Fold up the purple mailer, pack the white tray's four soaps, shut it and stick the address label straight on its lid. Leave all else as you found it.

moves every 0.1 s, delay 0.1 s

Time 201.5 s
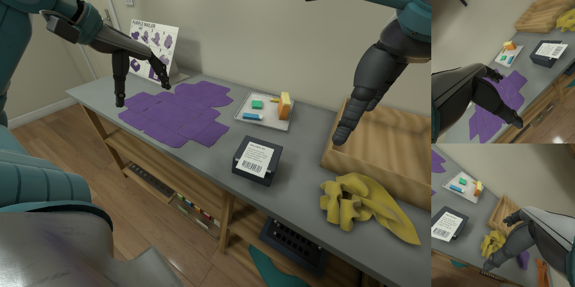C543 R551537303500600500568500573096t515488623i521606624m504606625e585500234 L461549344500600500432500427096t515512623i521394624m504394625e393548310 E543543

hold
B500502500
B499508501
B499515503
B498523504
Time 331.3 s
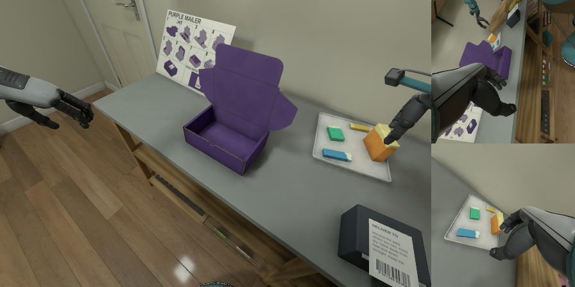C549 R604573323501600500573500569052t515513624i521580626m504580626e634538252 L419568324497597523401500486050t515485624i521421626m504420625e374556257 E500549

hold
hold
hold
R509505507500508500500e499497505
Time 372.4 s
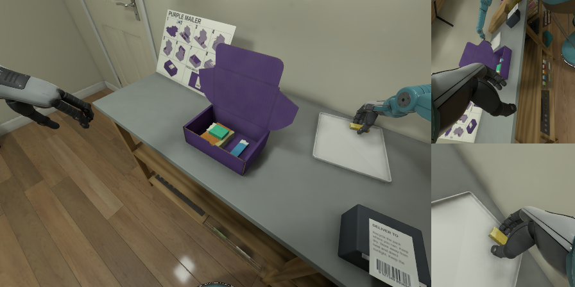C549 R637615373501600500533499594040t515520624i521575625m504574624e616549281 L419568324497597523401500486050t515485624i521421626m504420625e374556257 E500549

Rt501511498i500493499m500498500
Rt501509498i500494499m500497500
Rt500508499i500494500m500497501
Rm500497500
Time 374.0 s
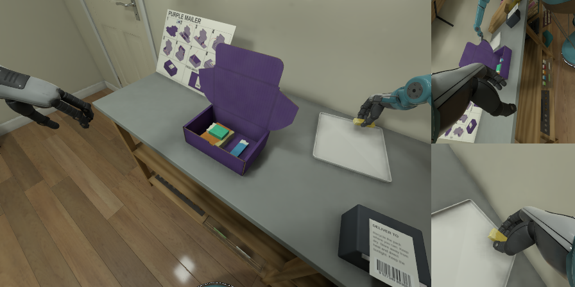C549 R634606370500600500530500595022t516530624i521566625m504568625e620545278 L419568324497597523401500486050t515485624i521421626m504420625e374556257 E500549

R459486470500488500500e521487469
R457488468499487500500
R456489468499487501500
R456489468499487501500
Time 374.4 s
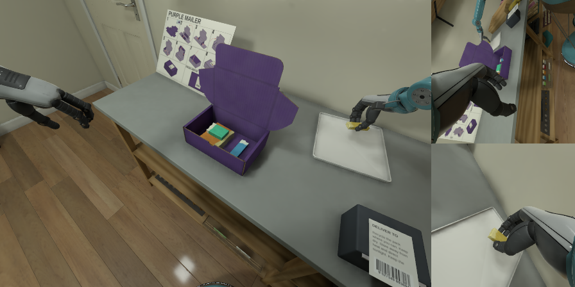C549 R617600358501600500514500599022t516530624i521566625m504568625e629540265 L419568324497597523401500486050t515485624i521421626m504420625e374556257 E500549

R456488469500487501500
R456488468500487501500
R456489468499487500500
R456488468499486500500
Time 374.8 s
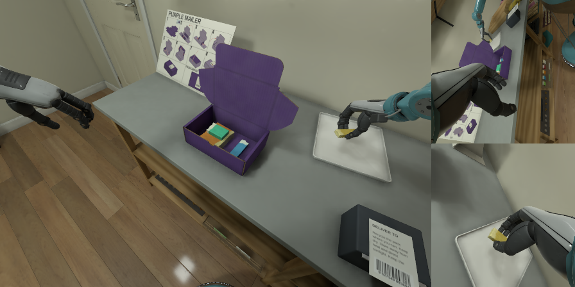C549 R599595345501600501496499600022t516530624i521566625m504568625e633539256 L419568324497597523401500486050t515485624i521421626m504420625e374556257 E500549

R456488469499486501500
R457489471499486501500
R457490474499486501500e500494501
R457492479499485500500
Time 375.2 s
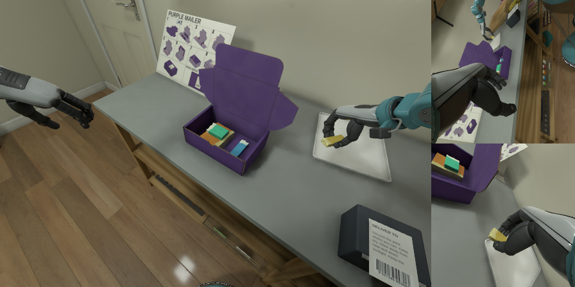C549 R582591332501600500476500597022t516530624i521566625m504568625e634539252 L419568324497597523401500486050t515485624i521421626m504420625e374556257 E500549

R458494485500484500500
R459497490500482501500
R459498494499481501500
R460498497499481500500
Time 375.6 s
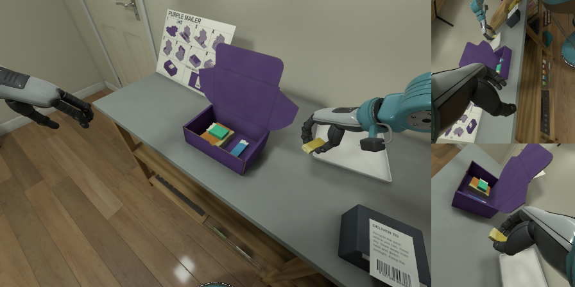C549 R564588326501600500453500589022t516530624i521566625m504568625e632537257 L419568324497597523401500486050t515485624i521421626m504420625e374556257 E500549

R460498500500482500500
R459499505500484501500e481492531
R458500512500485501500e476492535
R457500520500487500500
